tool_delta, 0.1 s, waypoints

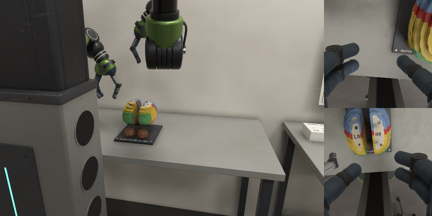R -67 121 981, -1 100 0, 98 1 -20, 41, tips 0 -30 145, 12 29 147, -12 28 147. L -236 268 979, -1 100 0, 98 1 -21, 47, tips 0 33 146, 12 -31 146, -12 -31 146. Base. Camera 452, 0 32 95, 100 0 0

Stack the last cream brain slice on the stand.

R502486499499500500501t500500500i500500500m500500500 L501488502500500499501t500500500i500500500m500500500 B500501500
